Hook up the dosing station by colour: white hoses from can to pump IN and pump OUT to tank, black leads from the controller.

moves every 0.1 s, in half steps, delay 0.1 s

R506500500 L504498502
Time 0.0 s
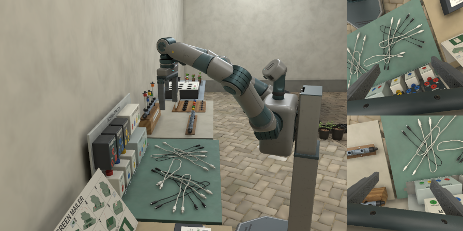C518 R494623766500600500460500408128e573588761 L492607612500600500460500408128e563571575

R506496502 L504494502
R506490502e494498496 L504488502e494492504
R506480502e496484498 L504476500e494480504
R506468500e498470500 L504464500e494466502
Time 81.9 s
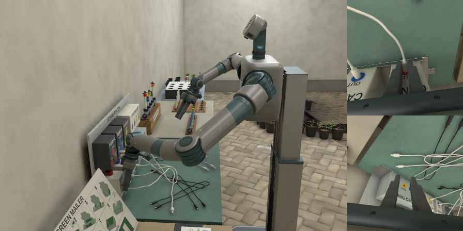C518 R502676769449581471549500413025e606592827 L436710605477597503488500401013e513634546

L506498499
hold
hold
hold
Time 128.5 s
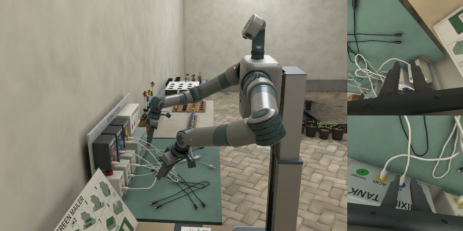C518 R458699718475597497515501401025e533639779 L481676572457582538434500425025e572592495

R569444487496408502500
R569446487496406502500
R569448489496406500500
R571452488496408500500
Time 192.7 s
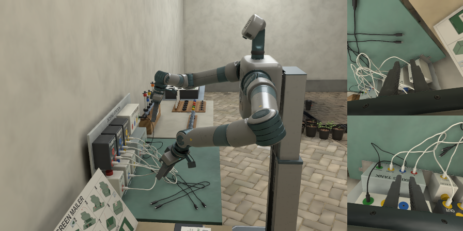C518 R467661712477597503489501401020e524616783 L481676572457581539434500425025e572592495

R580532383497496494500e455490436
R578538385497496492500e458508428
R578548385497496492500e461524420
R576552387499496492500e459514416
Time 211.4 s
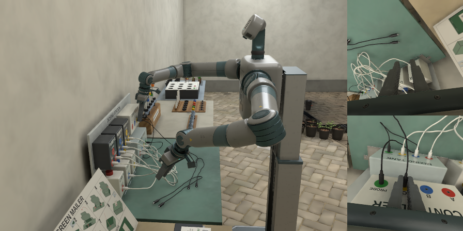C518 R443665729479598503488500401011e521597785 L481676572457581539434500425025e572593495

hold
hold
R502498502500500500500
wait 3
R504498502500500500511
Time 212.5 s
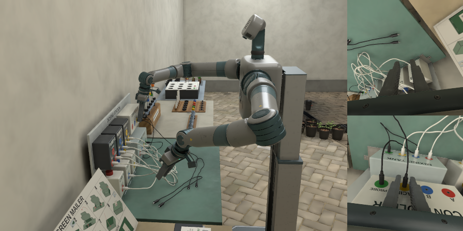C518 R444665729480598503488500401022e521597785 L481676572457581539434500425025e572592495

R528474495500500504500
R555462484500496504500
R587466465500492502500
R609482450500490500500
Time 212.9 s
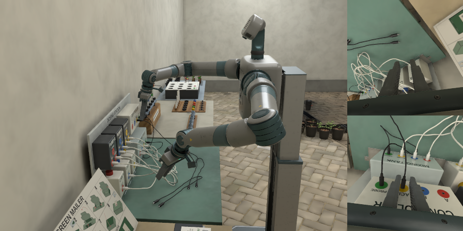C518 R449661728478597503489500401022e522596787 L481676572457581539434501425025e572592495

R620500439500486498500e514502517
R624516434500484498500
R622530435500478498500
R620544435500472498500
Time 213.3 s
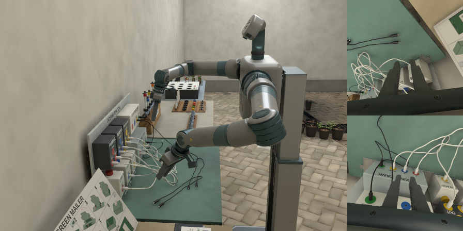C518 R468661717477597501497501400022e525596790 L481676572457581539434501425025e573593495

R616556437500466498500
R612568438498462498500
R604576441498456500500e503550492
R600584443498452500500e503552488
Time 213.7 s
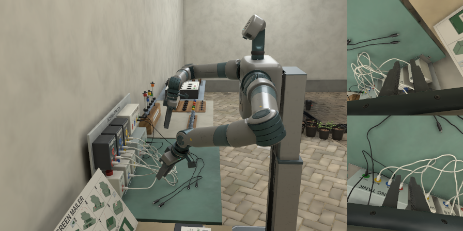C518 R487671707477597497517501401022e526602790 L481676572457581539434500425025e572593495

R597590447498450500500
R593596448498448500500
R591600450498446500500
R589600452500444500500
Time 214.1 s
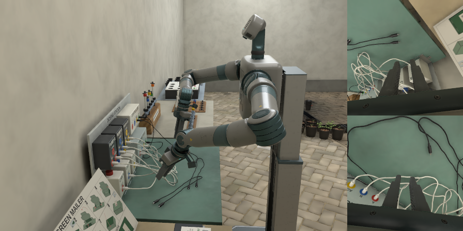C518 R502686697479597490545501410022e527612788 L481676572457581539434500425025e572592495

R589600452500444500500
R582598455498448500500e508562477
R567592465498458500500e508554479
R548574475498470500500
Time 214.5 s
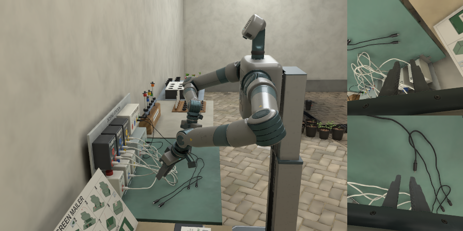C518 R516703689483597484570501429022e528624784 L481676572457581539434500425025e572593495

R529546487
hold
hold
hold
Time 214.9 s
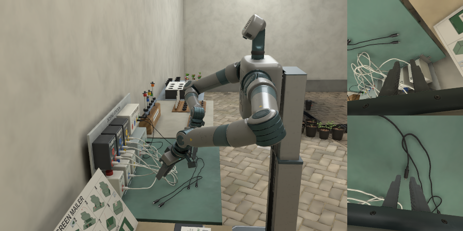C518 R520711687484597482577500436022e529629782 L481676572457581539434500425025e572593495

hold
hold
hold
R500498502
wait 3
R502520500
R502542498500498500500
R502554498
R502550498
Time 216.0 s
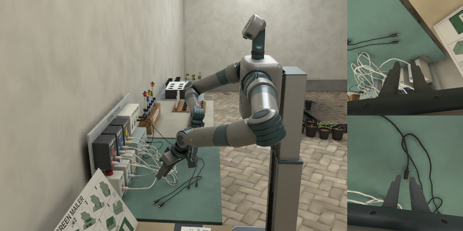C518 R520714686485597482577500436022e530631782 L481676572457581539434500425025e572593495

R502538500
R502526500
hold
R502506500
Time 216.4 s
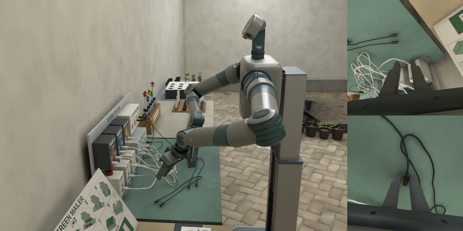C518 R520721686485597482577500437022e531635781 L481676572457581539434500425025e572593495

hold
R502502502498500500478
hold
hold
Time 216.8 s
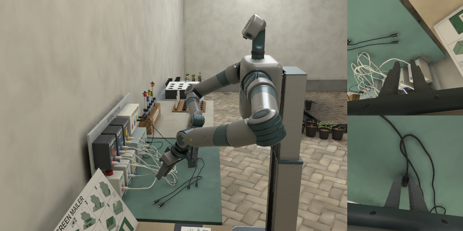C518 R520722686485597481577500437011e532636781 L481676572457581539434500425025e572593495

hold
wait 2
R500472496500502500500
R496444484500504500500e474476485
R485432449500512500500e452482451
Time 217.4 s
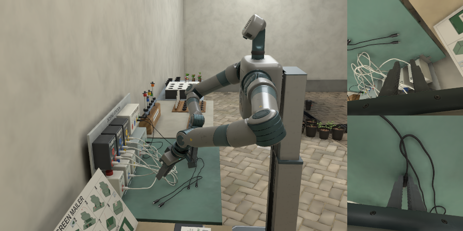C518 R520721686485597481577500436011e532635781 L481676572457581539434500425025e572593495

R475442416502520500500e438500412
R466462389502528500500e435520380
R457476378500532500500e442526367
R443472385500536502500
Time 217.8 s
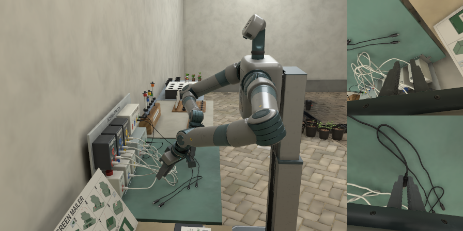C518 R516711674483597483571500429011e523634769 L481676572457581539434500425025e572593495

R429458403498538502500
R416438433498540502500
R407422462498538502500
R404412488500536500500
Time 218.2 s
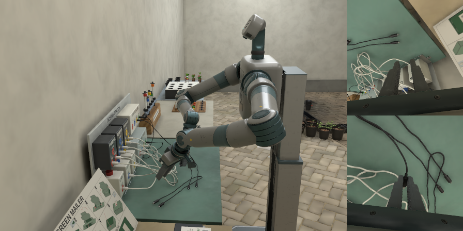C518 R505706657480597487554500416011e515636750 L481676572457581539434500425025e572593495

R402406508500534500500e466438484
R403402518500532500500
R404402522500532502500
R404402524500532502500
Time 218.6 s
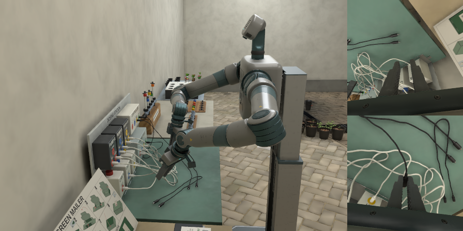C518 R488691656478597492535500406011e509627747 L481676572457581539434500425025e572593495

R404402524500532500500
R404402526500532500500
R404402524500532500500
R404402524500532502500e478430478
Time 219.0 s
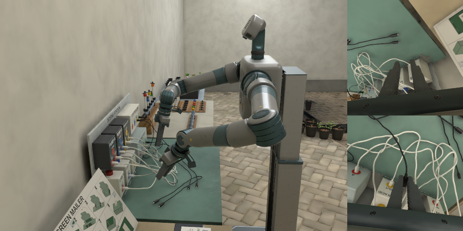C518 R472675660477597496517500402011e505617746 L481676572457581539434500425025e572593495

R406402524500532502500
R404408526500530502500
R406420524500528502500
R420462521500522502500
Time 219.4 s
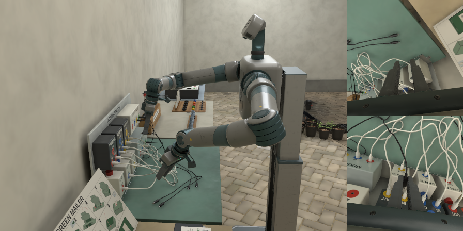C518 R455659664477597501499500400011e502605742 L481676572457581539434500425025e572592495

R435504517500516502500
R455538511
R471548507
R485536506
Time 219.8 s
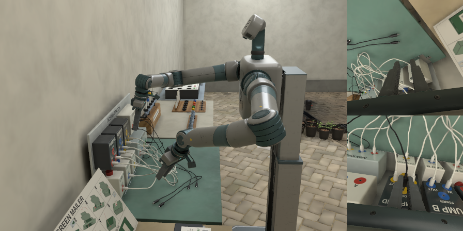C518 R443656667477597503488501401011e501602738 L481676572457581539434500425025e572593495

R494518505
hold
R502500502
hold
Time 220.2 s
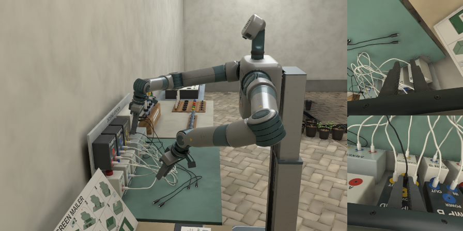C518 R441661667476597503488500401011e501605738 L481676572457581539434500425025e572592495

hold
R496498502
R488496501
R484496502
R486496501
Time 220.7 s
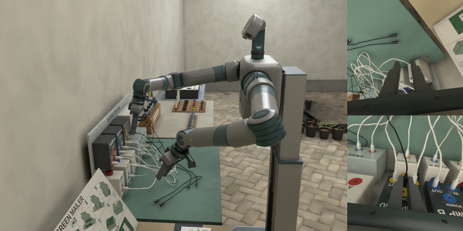C518 R440661667477597503488500401011e501605737 L481676572457581539434500425025e572592495

R488496503
R488496503
R481498506500500504500
R470500505501500506500
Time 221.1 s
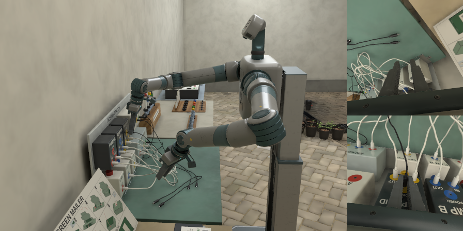C518 R438661667477597503488501401011e501604736 L481676572457581539434500425025e572592495

R464500506
R460500506
R466500506
R468500505e500492500
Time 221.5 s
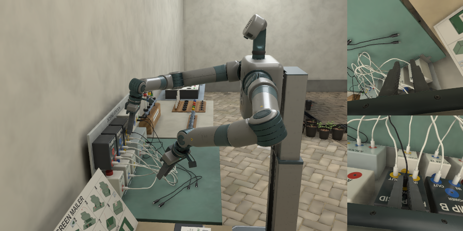C518 R436661668478597504488501401011e500604733 L482676572457581539434500425025e572593495

R480500504499500508500
R494500503498500504500
R500500502
R504500502
